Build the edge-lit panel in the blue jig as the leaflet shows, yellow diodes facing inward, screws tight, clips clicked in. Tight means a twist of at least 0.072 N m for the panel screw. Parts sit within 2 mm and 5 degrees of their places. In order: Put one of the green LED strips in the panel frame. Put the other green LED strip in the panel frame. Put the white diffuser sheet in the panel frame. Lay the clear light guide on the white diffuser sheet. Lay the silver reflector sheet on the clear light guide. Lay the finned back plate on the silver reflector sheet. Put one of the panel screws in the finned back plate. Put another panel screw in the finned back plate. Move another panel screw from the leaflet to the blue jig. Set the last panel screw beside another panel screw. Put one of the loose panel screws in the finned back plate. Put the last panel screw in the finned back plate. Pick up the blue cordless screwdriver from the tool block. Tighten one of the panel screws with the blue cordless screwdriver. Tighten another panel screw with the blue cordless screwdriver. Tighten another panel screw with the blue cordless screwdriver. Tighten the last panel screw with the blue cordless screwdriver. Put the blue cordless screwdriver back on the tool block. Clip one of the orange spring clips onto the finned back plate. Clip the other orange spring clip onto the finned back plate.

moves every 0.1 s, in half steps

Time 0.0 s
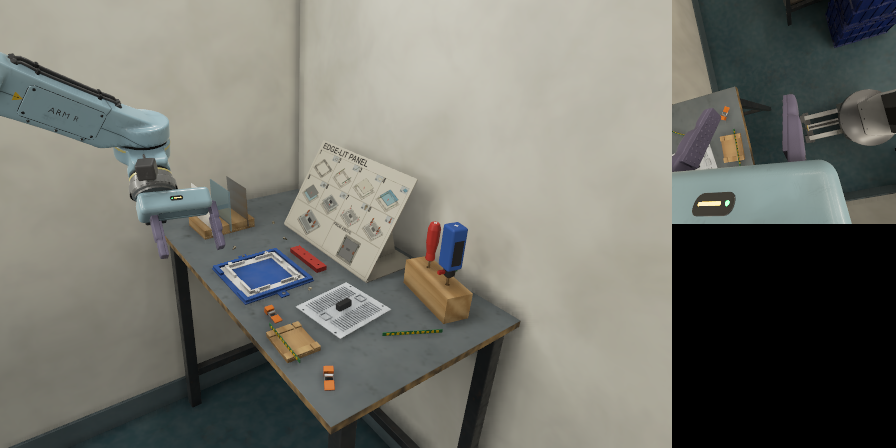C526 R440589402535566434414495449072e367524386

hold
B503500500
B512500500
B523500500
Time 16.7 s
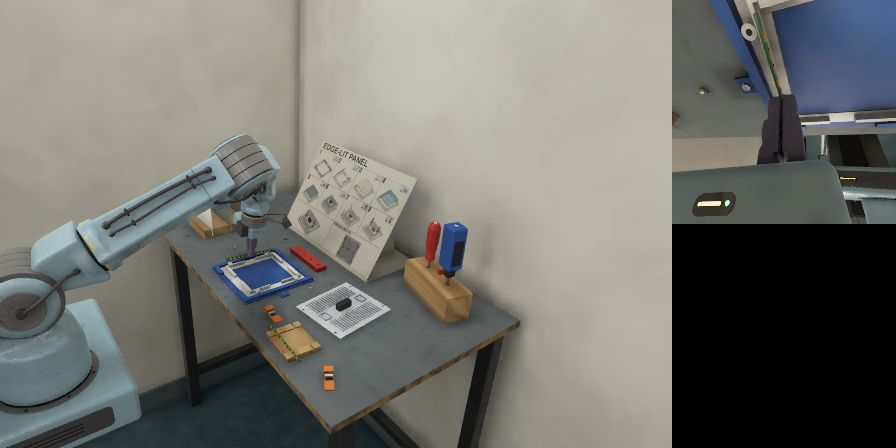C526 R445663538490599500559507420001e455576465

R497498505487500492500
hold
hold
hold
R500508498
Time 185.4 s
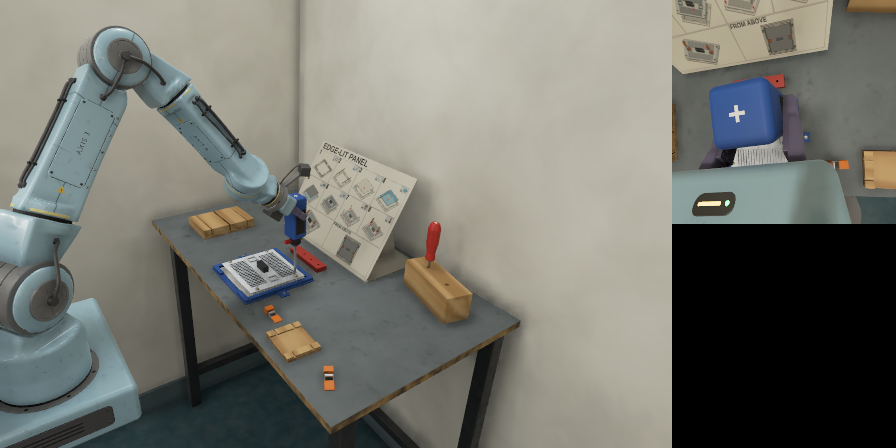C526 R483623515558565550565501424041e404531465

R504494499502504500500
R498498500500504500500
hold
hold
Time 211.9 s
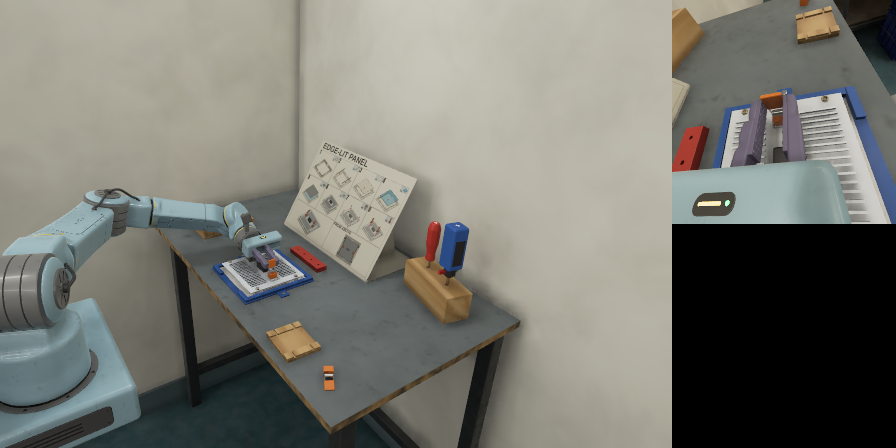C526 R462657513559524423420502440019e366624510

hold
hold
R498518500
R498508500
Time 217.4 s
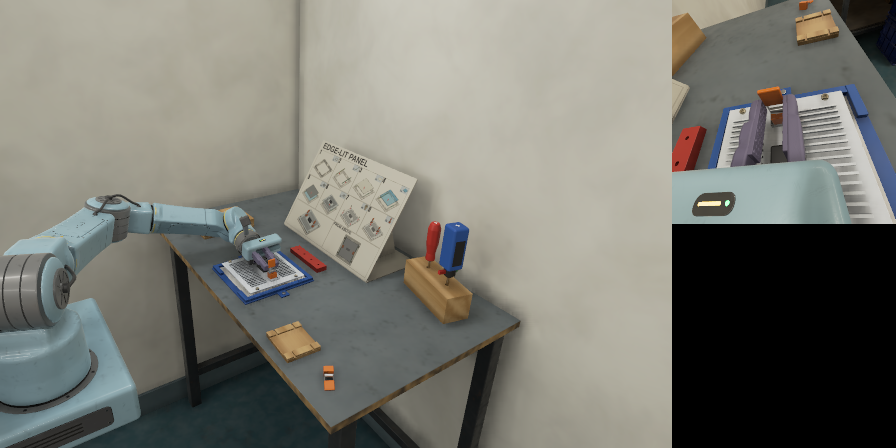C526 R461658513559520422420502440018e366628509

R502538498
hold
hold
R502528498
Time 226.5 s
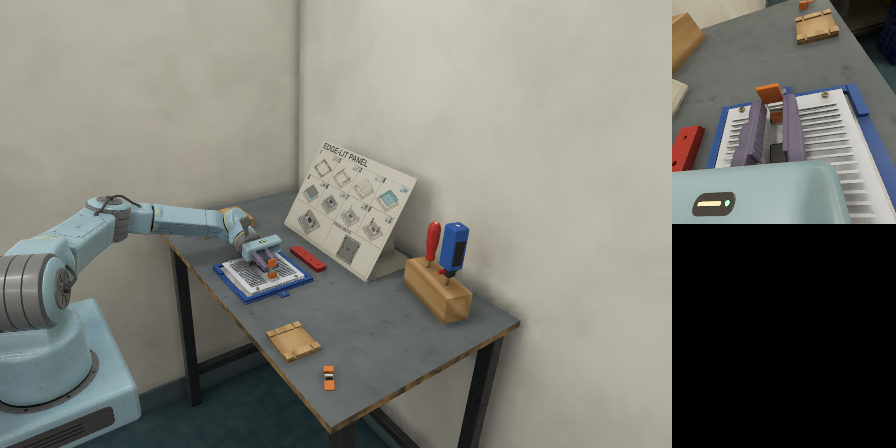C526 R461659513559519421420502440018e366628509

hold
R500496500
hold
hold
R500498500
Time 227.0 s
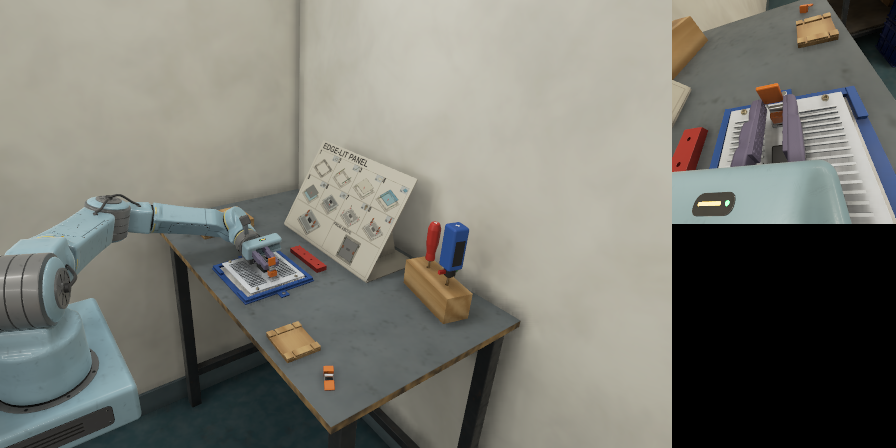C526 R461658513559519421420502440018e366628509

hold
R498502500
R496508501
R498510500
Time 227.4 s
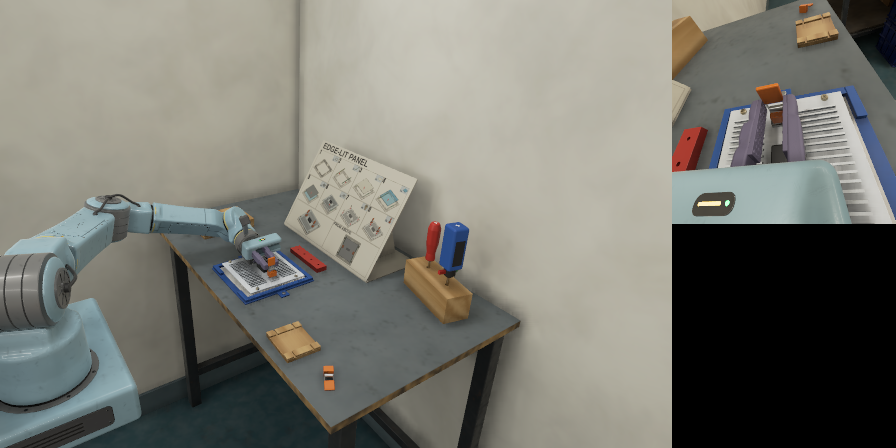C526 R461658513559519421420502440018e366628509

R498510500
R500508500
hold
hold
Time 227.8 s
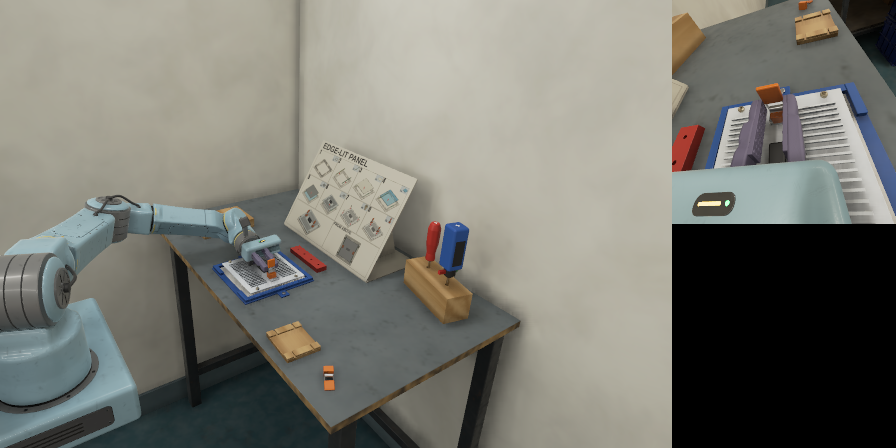C526 R461659513559520421420502440018e366628509

R500508500
R500514500
R500520500
R500524500
R500530500
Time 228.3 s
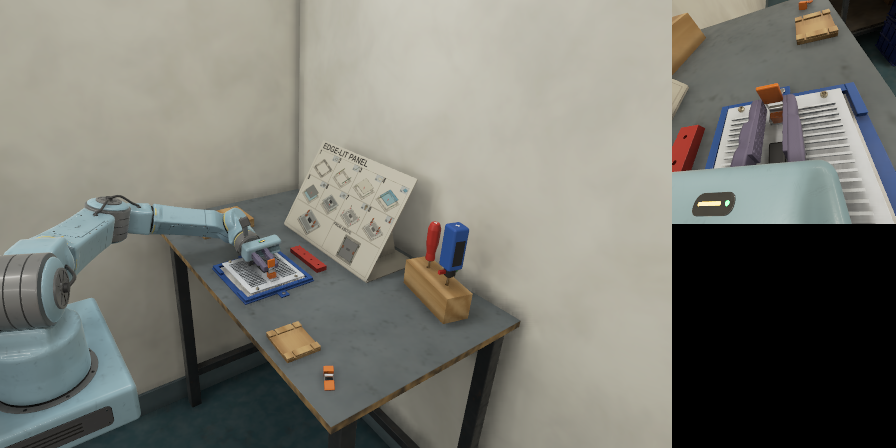C526 R461659513559519421420502440018e366628509

R500534500
hold
hold
R500528500
R500520500
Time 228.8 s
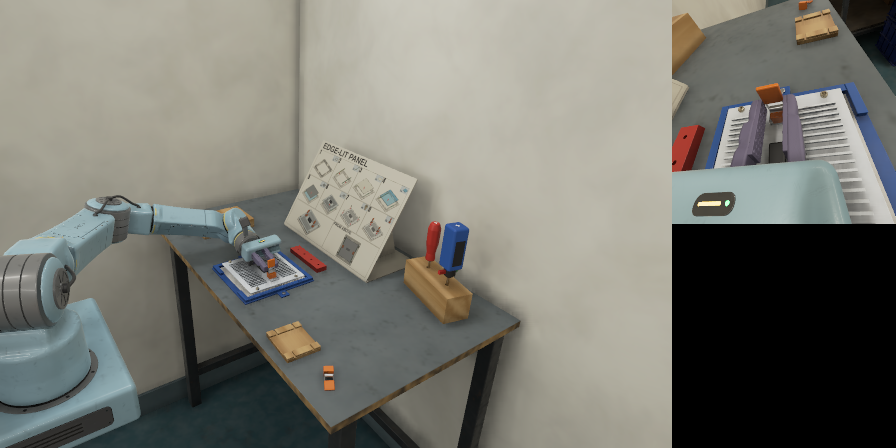C526 R461659513559519421420502440018e366629509

R500512500
R500506500
R500498500
R500492500
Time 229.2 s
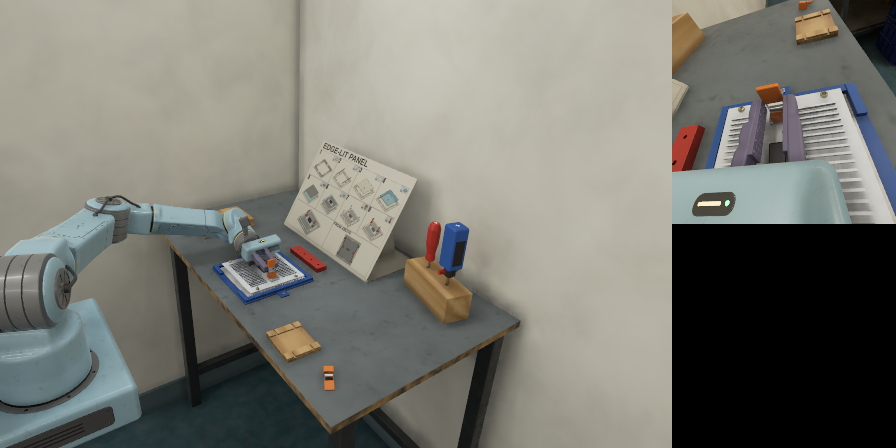C526 R461659513559519421420502440018e366629509

R500490500
hold
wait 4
R498502500
hold
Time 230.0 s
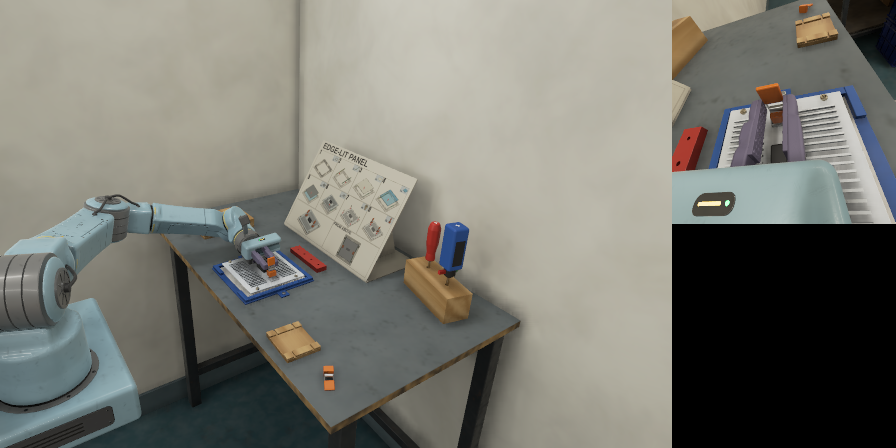C526 R461658513559519421420502440018e365628509

hold
hold
R504502499
R506504499
R506506499
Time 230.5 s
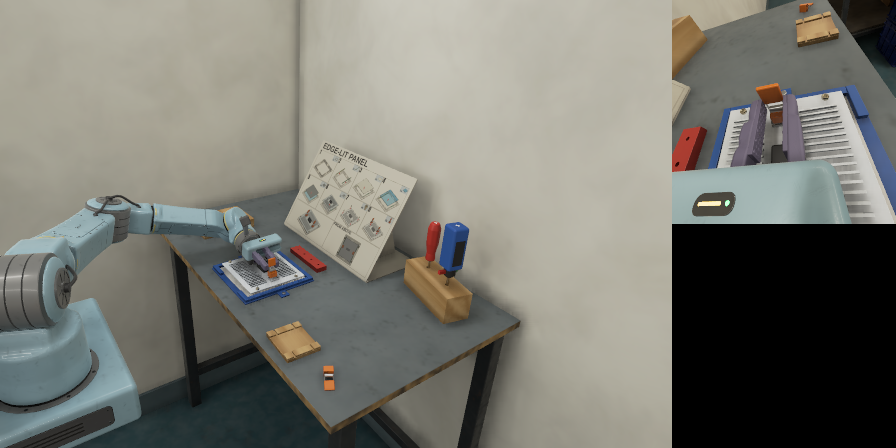C526 R462658513559519421420502440018e366628509

R502506500
R500508498
R500508498
R500508498
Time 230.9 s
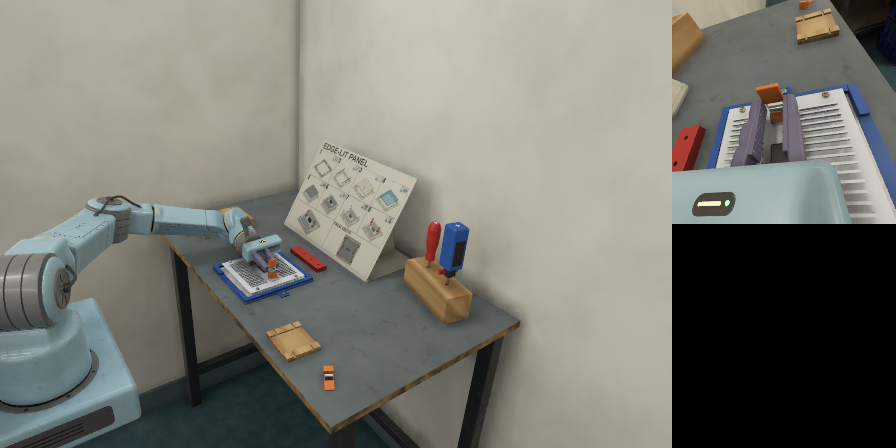C526 R461659513559520421420503441018e366629509

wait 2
R502502498
R502498498
hold
R502500498
R502506498
R502508498
R502508498
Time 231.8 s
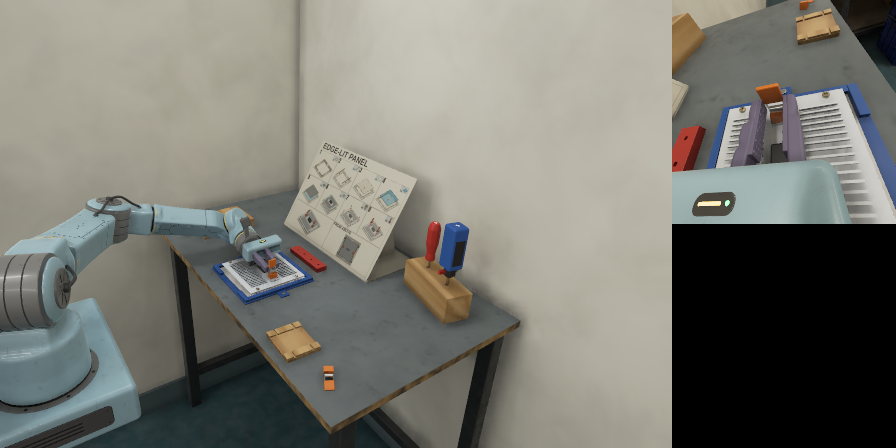C526 R462659513559520422420502440018e366629509

R502508498
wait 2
R502500498
R502494498
R502492498
hold
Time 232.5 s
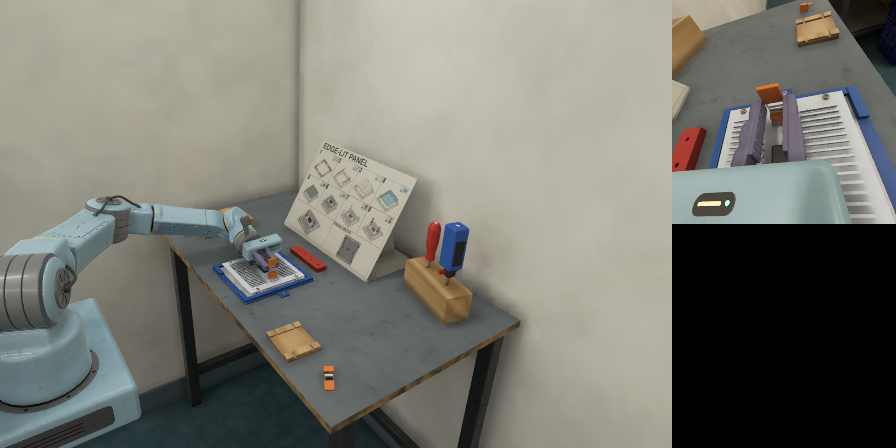C526 R462658513559519421420502440018e366629509

R502498498
hold
R502500498
R504502497
hold
R504506497
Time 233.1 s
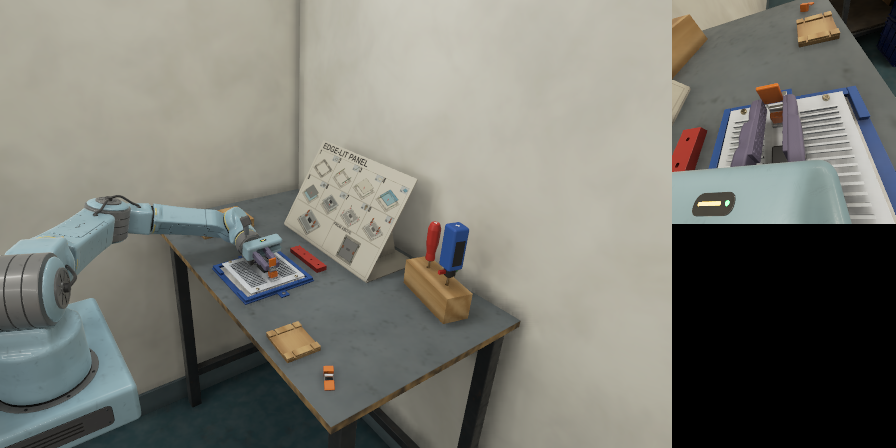C526 R462658513559519422420502440018e366629509

R504508497
R504510497
R503510495
R503508495
R503508495
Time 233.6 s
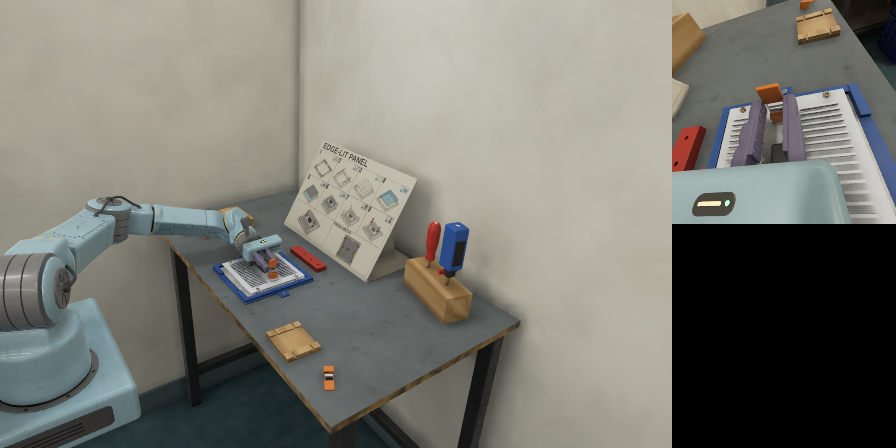C526 R462659513559520422420503440018e366629509

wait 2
R503504495502500502500
R505502493505500503500e503482504
R505498493509500507500e503474506
R505494493509502507500
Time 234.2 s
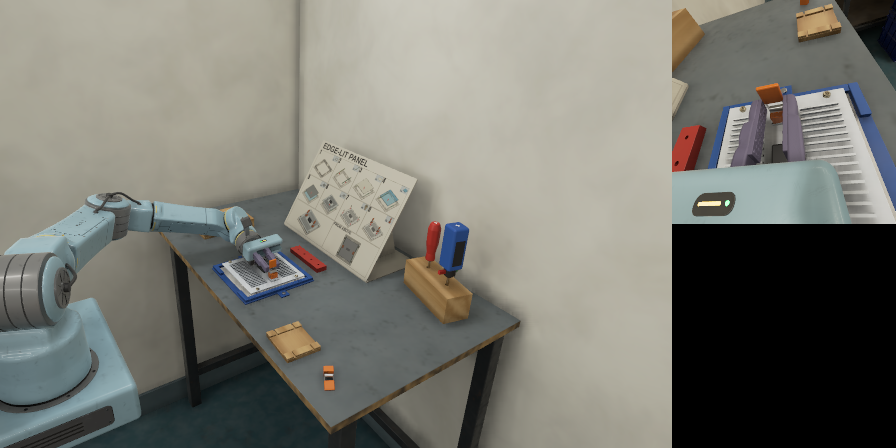C526 R462659513559524423420502440018e366626510

hold
hold
R503498495500500500500
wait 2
R502502498
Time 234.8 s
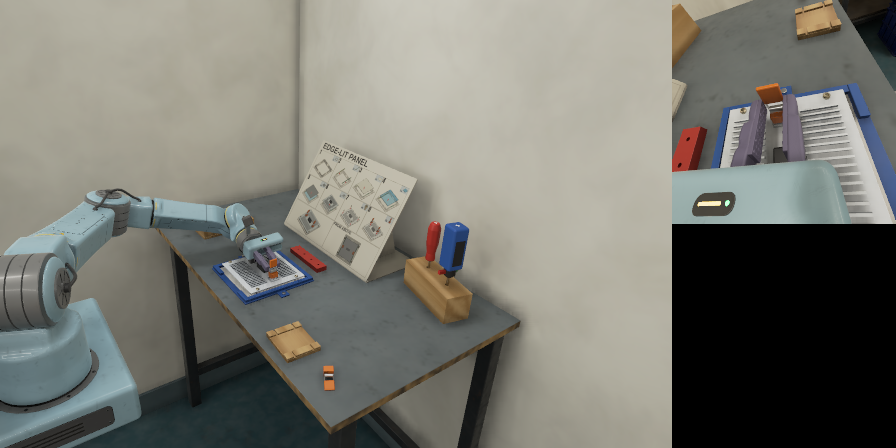C526 R462658512558526423420503441018e366624510

R502506498
R502508498
R503510495
hold
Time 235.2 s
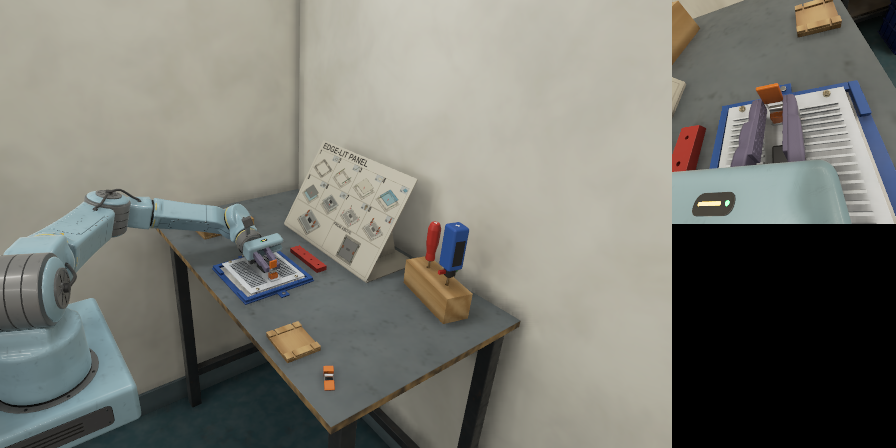C526 R462659512558527423420503440018e366624510

hold
R503504495503500504500
R505500493509500507500
R505498493512500510500
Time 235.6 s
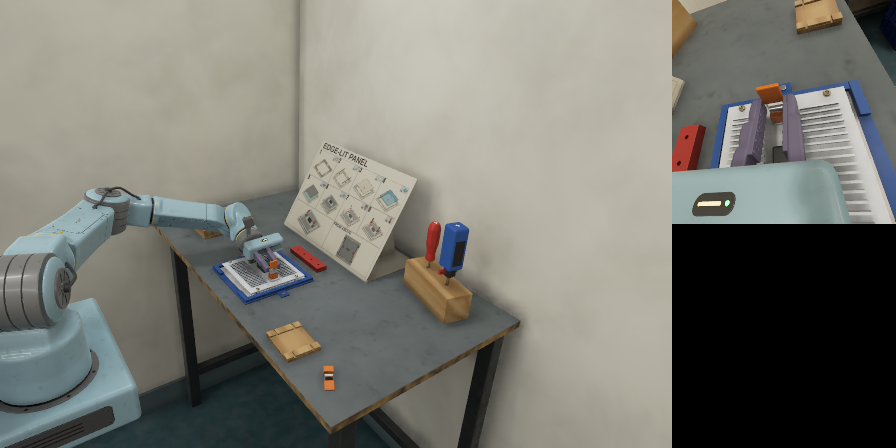C526 R462659512557532424420503440018e366623510

R505496493512500510500
R503500495
R502504498504502501500
R500506500
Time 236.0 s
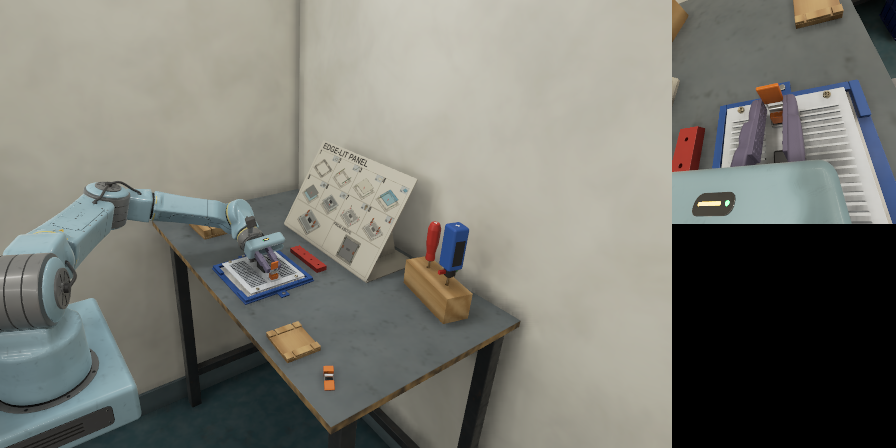C526 R463659511556537426419503441018e366620510

R500502500500500500500
R500502500
hold
R500502500500500500510
R500502500500500500509
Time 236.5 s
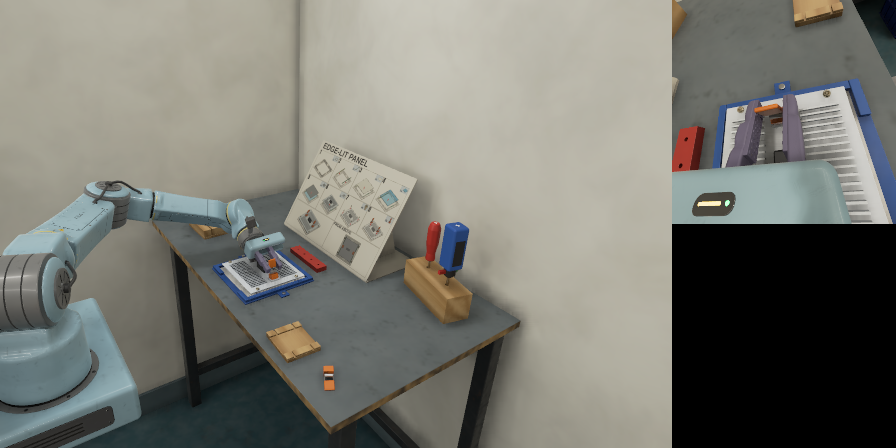C526 R463659511555538426419503441022e366619510

hold
hold
hold
hold
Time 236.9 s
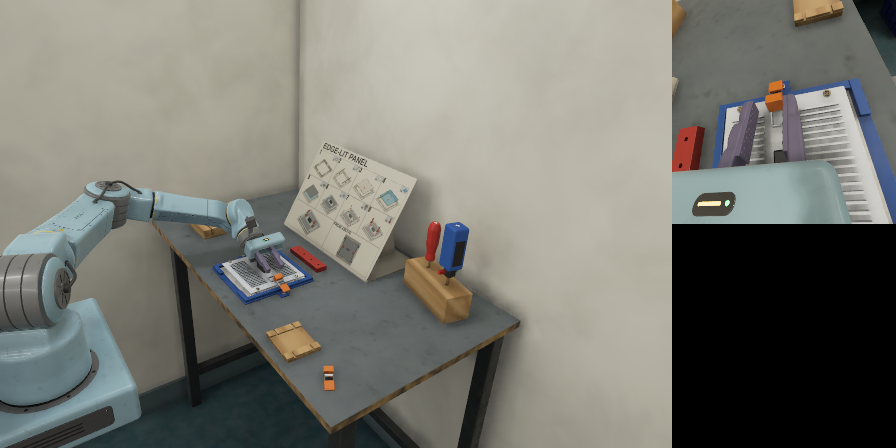C526 R463659511555538426419503441028e366619510

hold
R498500498
R497498496
R497494496
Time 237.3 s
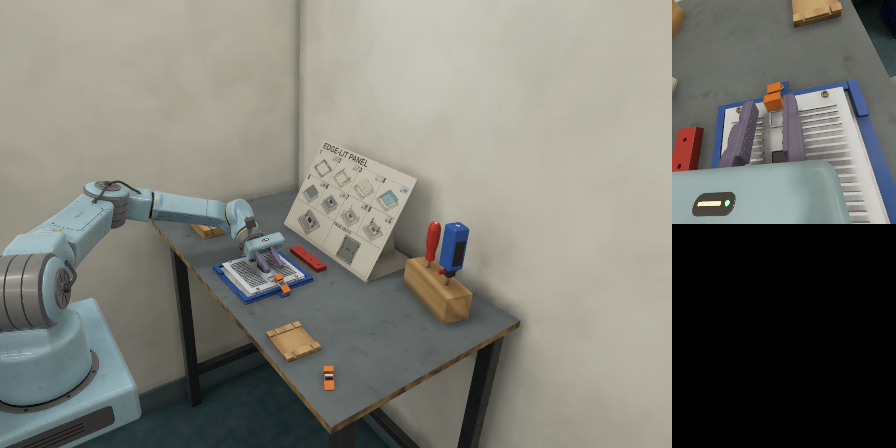C526 R463659511555538426419503441028e366619510

R501490496
R502492498
hold
hold
hold
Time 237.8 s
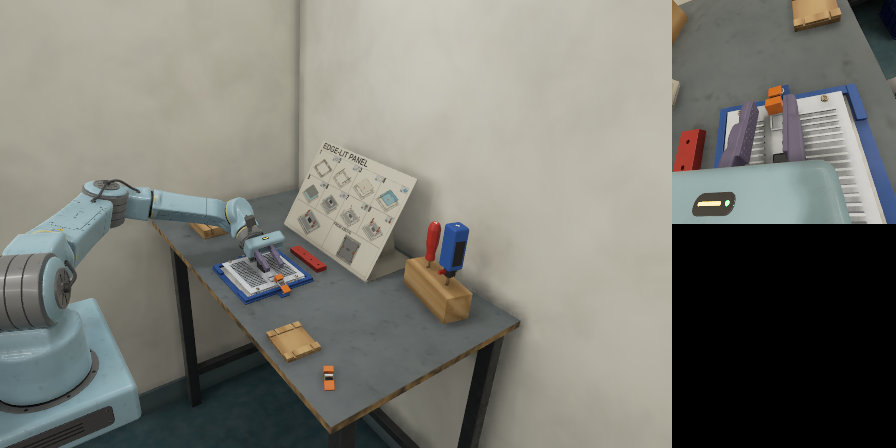C526 R463658510556537426419503441028e365618510

R500502500507498505505
R502502498514496512500
R504502497519496517500
R506504497524496520500
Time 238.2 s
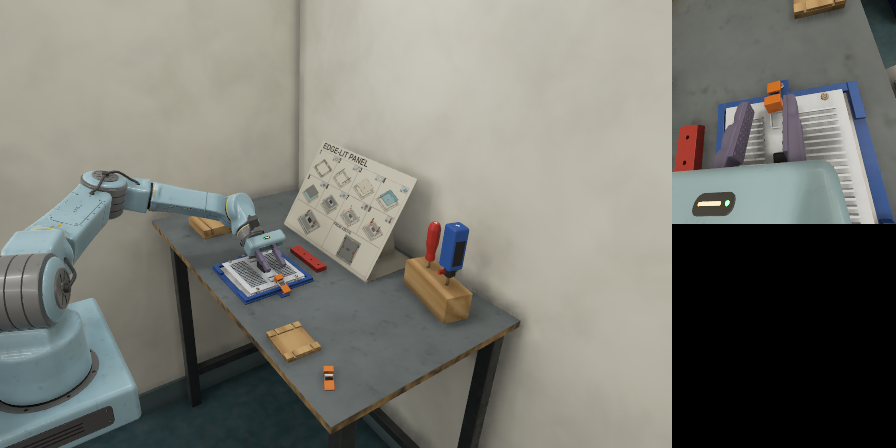C526 R463659510553551432421502439033e365613511

R505506495528496522500
R505504495528496522500
R505502495526496522500
R505502495526496522500e527426491
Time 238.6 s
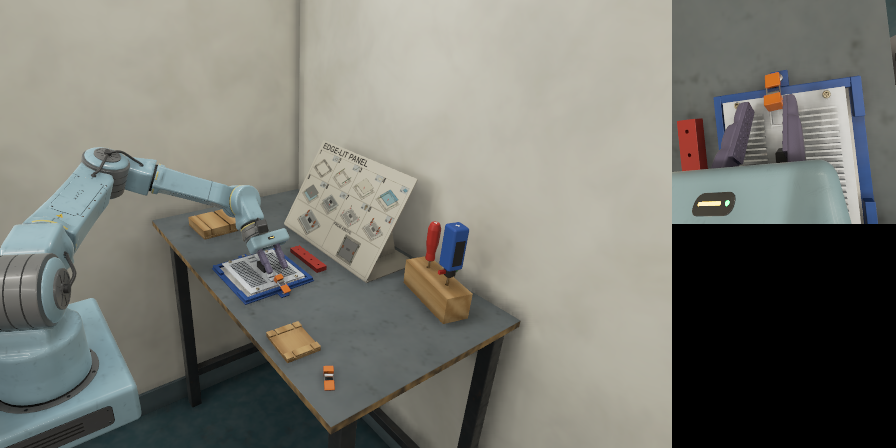C526 R464659509545571446422501437033e369599510

R503502495526496522500
R503500495526498522500
R504500497526498522500
R504500497526498522500
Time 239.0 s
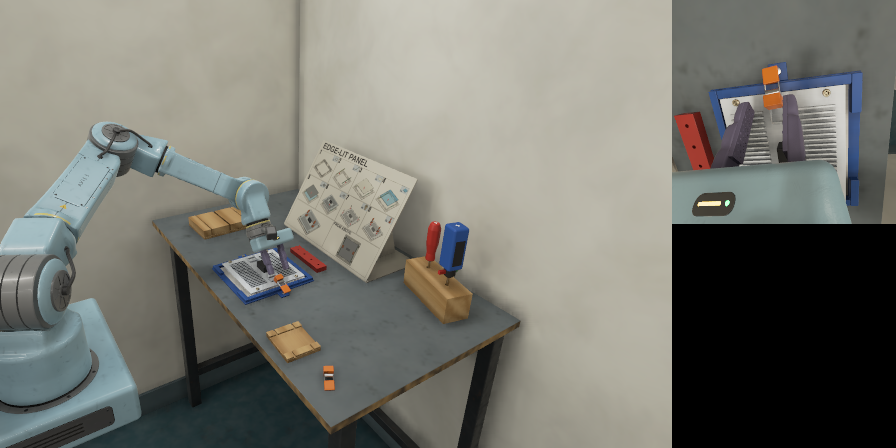C526 R465660508533586462424501435033e376584507

R504500497526498522500
R502498498526498522500
R500500500526498524500
R500502500526498522500
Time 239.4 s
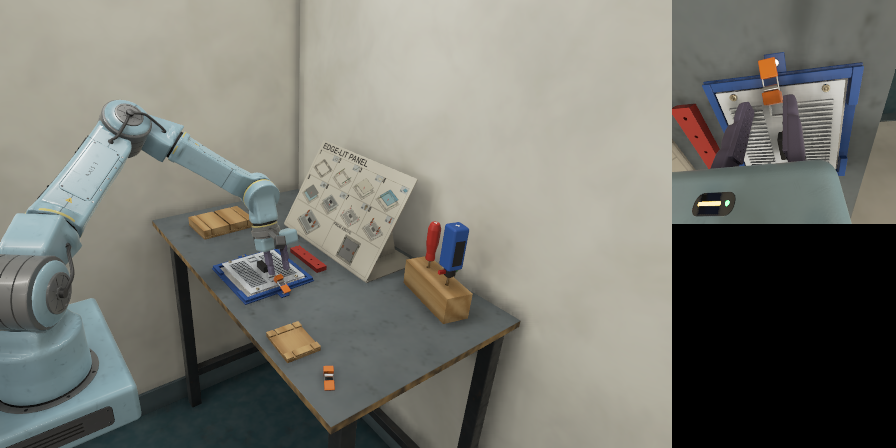C526 R465660508518596480425500434033e387571502

R500506500526498522500
R496508503524498522500
R498514502516500513500
R500520500
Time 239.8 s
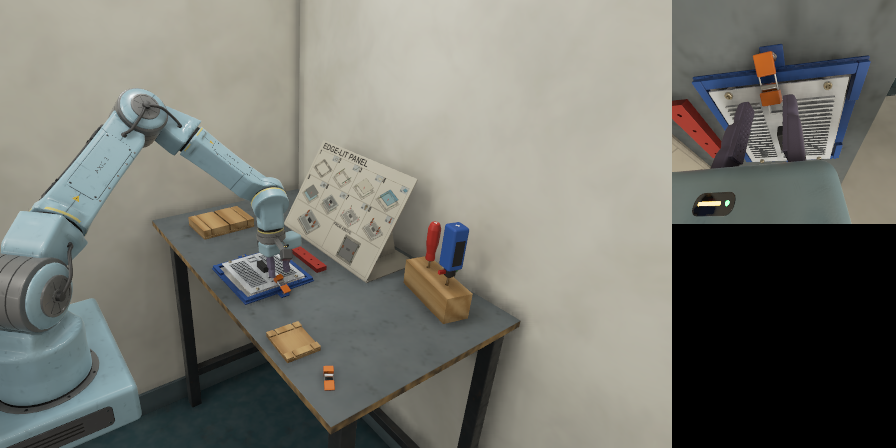C526 R465662508506600494425501434033e398563497

R498522500
R500520500
R500514500
hold
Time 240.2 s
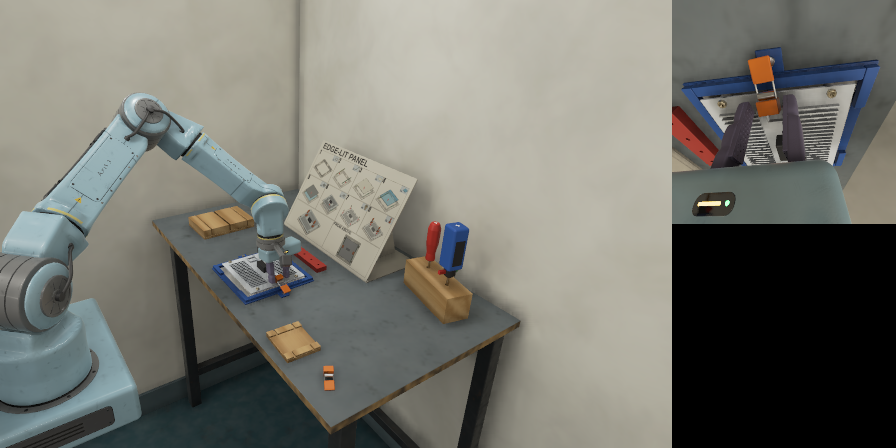C526 R465666508506600494425501434033e399566498

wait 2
R500500500
hold
R505500503
R507500505
R505500503
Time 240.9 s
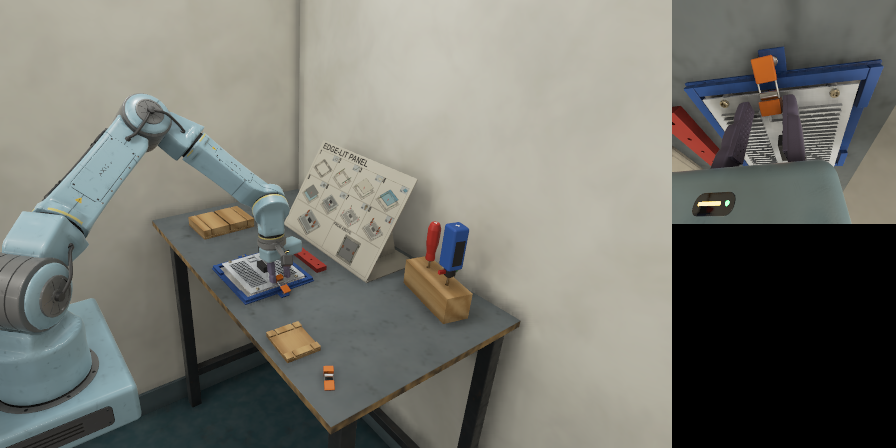C526 R466666509506600494425501434033e399566498

hold
R500500502
hold
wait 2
R500500500500498500467
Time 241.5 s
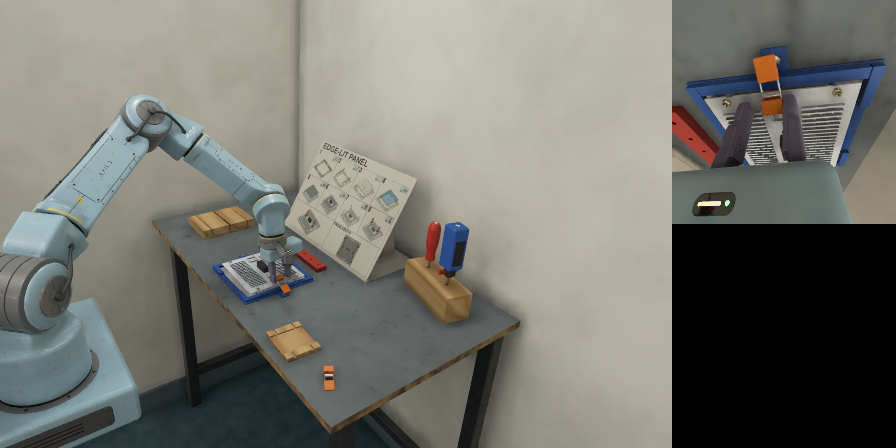C526 R466666509507600494425501434033e399566498

hold
hold
hold
hold
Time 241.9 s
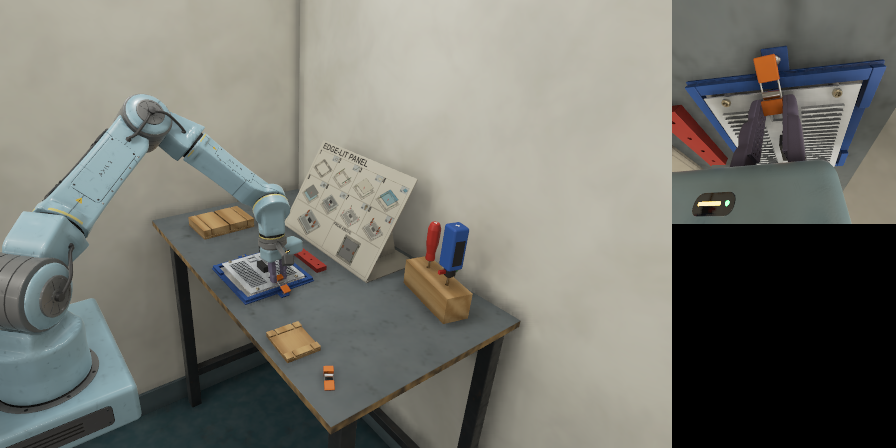C526 R466666509507600494426501433019e399566498

hold
hold
hold
R502492498498502500500
R507476495495502497500
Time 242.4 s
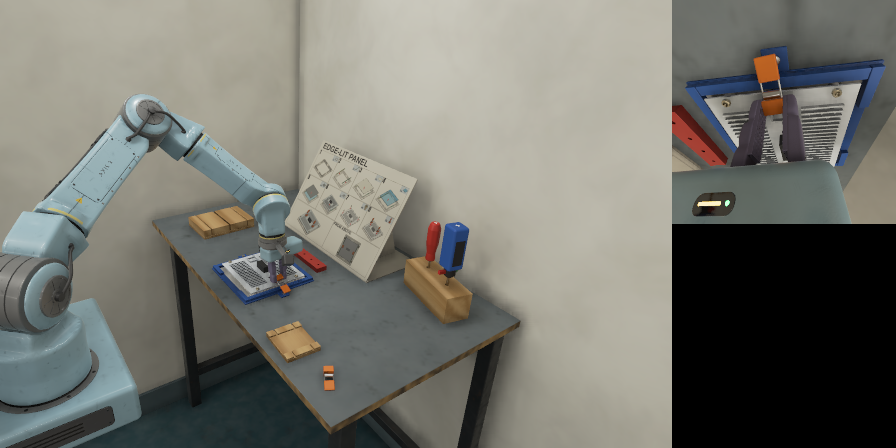C526 R466665509506600494425500434018e399566498

R524474486490502491500
R544486470481504483500
R556500462474506478500
R556504462472506478500
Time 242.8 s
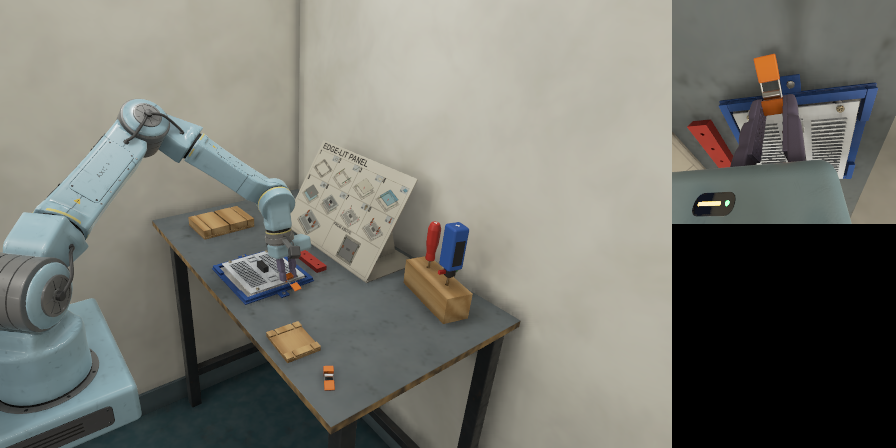C526 R474662503517597481423501436018e397571501

R546514470479504481500
R527532481488502488500
R511538492493502495500
R504534497
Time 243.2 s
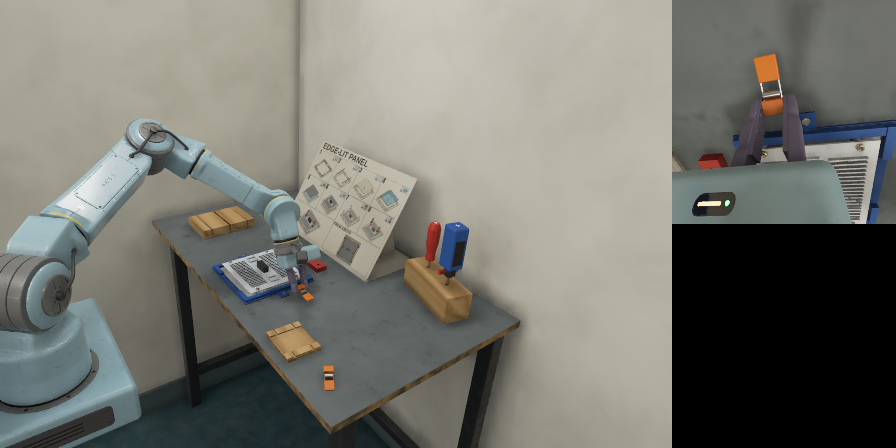C526 R481667499525592470422501438018e398582505

R502522500
R500510500
hold
hold
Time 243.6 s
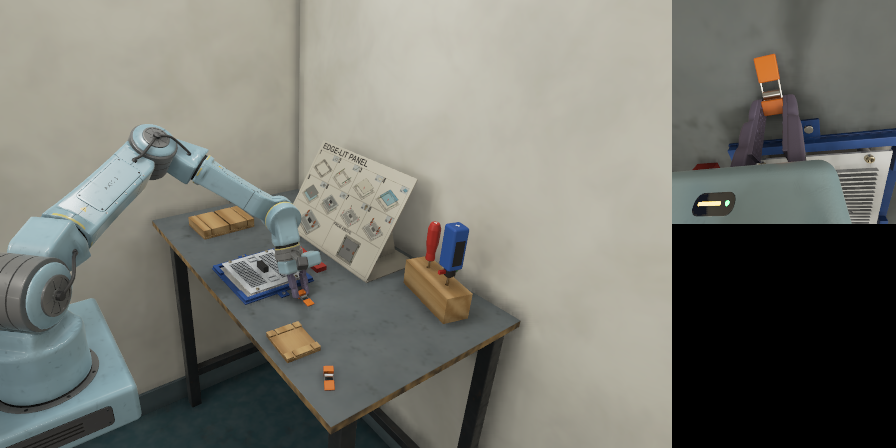C526 R481670499525592470422500438018e398584505

hold
R500500500500500500513
hold
hold
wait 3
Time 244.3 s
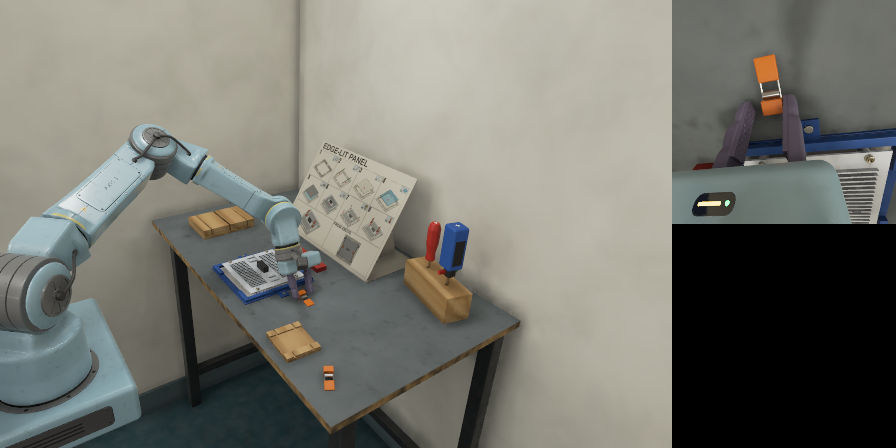C526 R481670499525592470422500438032e398584505

hold
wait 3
R495482497
R493466493502500500500
R493468495511500506500
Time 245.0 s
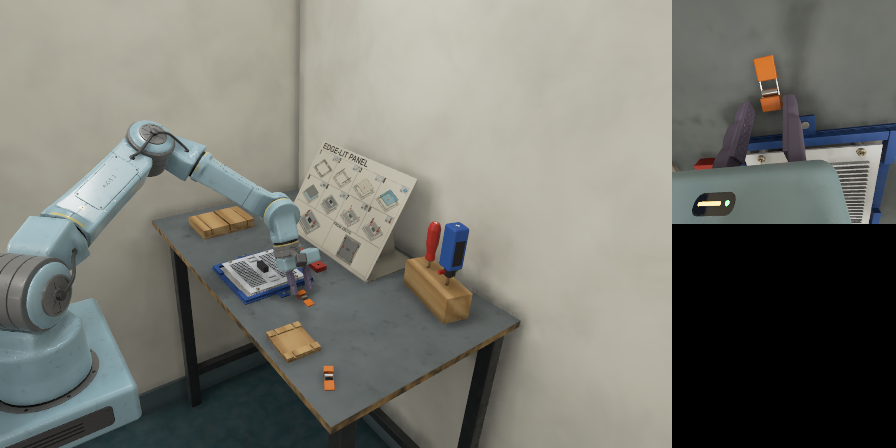C526 R480667498525592470422501438032e397581505

R499482494519500515500e535442470
R505490491524500520500e558438460
R508494488526500522500
R511496484528500522500
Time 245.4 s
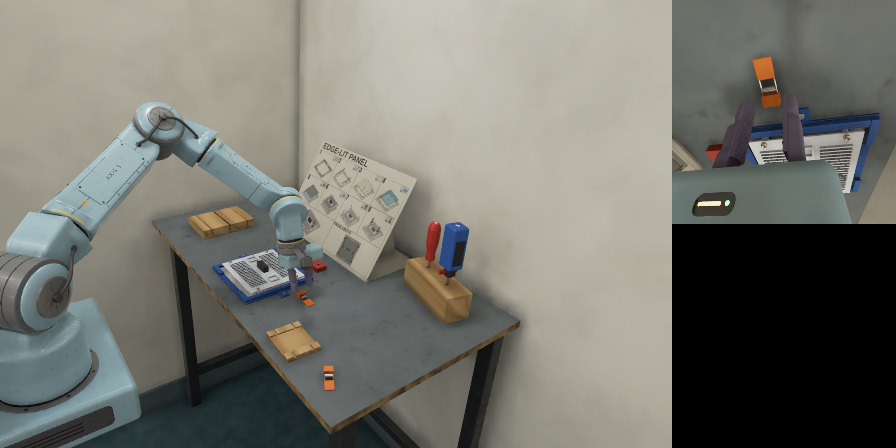C526 R481664497512598486422501438032e408569497

R513498482528500522500
R515496483528500522500
R515496483528500524500
R515494483528500524500
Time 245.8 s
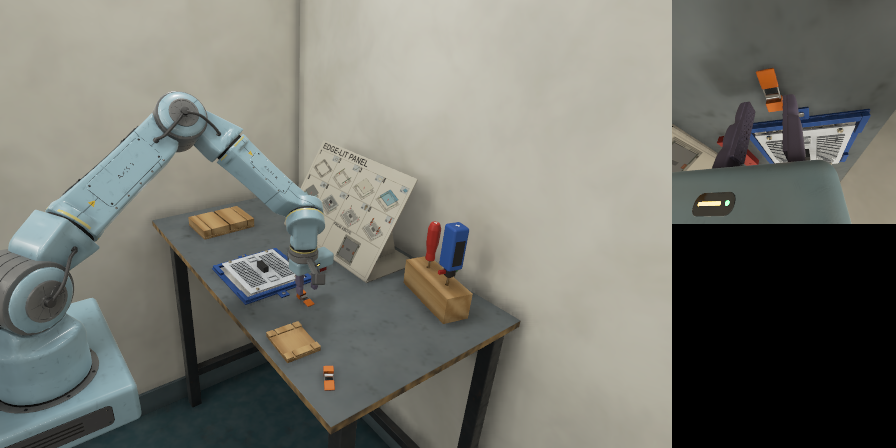C526 R484663493495600507422500438032e423561485

R513492484528500522500
R511490484528500522500
R509490484528500522500
R508492488521500519500
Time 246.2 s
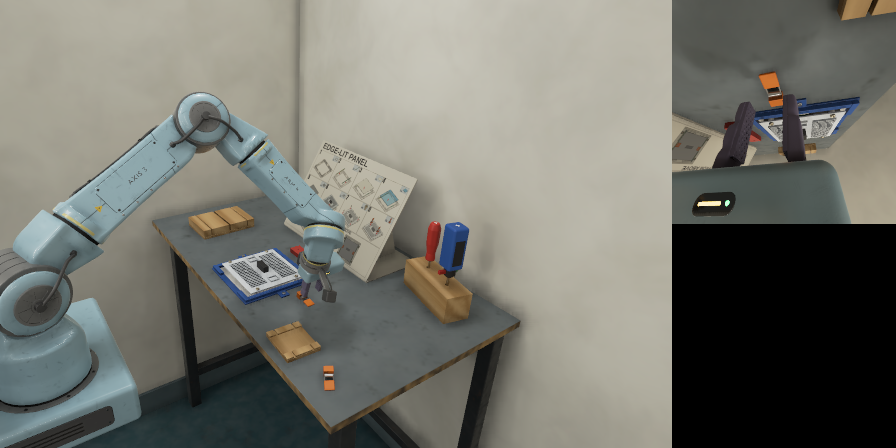C526 R487661489479594527422501438032e437559473

R505494493515502514500
hold
R502500498502500502500
hold
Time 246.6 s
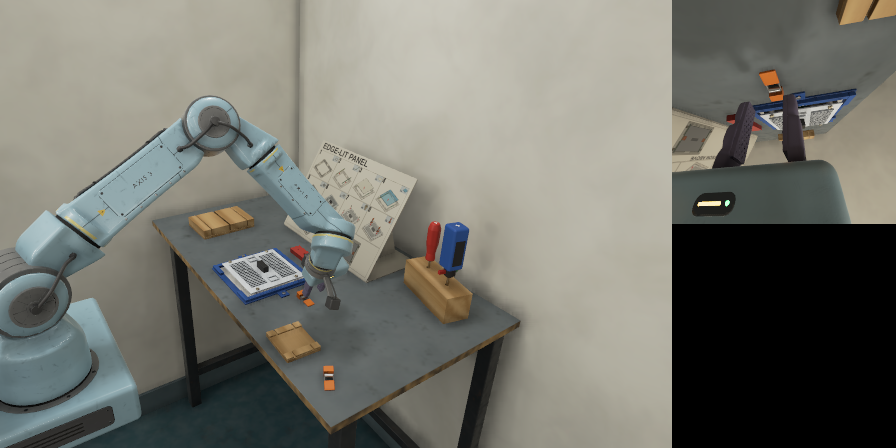C526 R487660488474591533422500438032e441559469

R500500500
R498502502
R492518513500502500500
R488534522
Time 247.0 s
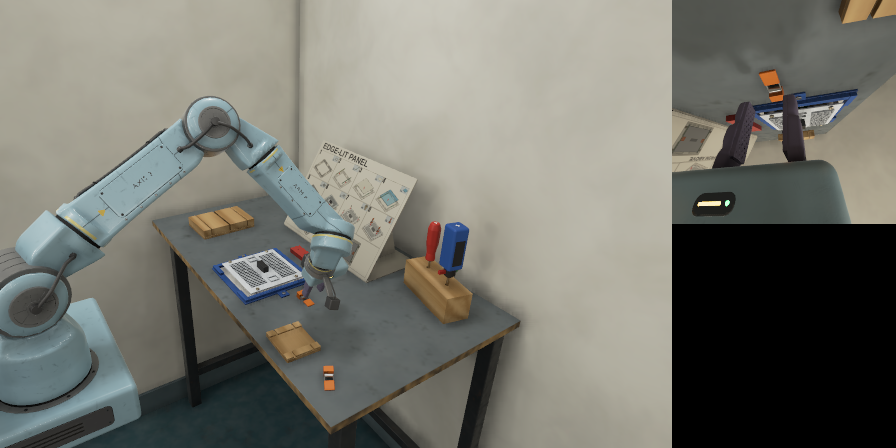C526 R487662489474591533421500438032e441560470

R490540522500502500500
R494536515
R501526508
R503520504
